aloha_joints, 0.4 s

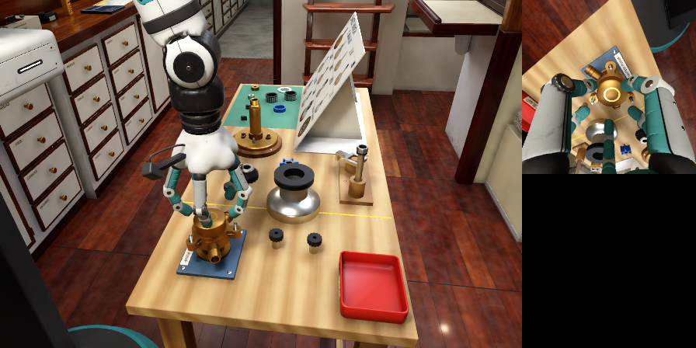R joints -13 37 123 0 20 -85, 472 100 114, 1 0 -100, -14 99 0, 66, tips 0 -41 146, 39 -12 147, 24 33 147, -24 33 146, -39 -13 146. Torso joints 864. Base. Camera 685 -391 529, -20 80 -56, 97 23 -2
[-0.235, 0.641, 2.143, 0.004, 0.349, -1.482, 0.42, 0.000, -0.041, 0.146, 0.039, -0.012, 0.147, 0.024, 0.033, 0.147, -0.024, 0.033, 0.146, -0.039, -0.013, 0.146, 0.864, 0.000, 0.000, 0.000]

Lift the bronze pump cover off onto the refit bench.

[-0.235, 0.696, 2.143, 0.010, 0.300, -1.537, 0.42, 0.000, -0.040, 0.146, 0.039, -0.012, 0.146, 0.023, 0.033, 0.147, -0.024, 0.032, 0.146, -0.038, -0.013, 0.146, 0.864, 0.000, 0.000, 0.000]
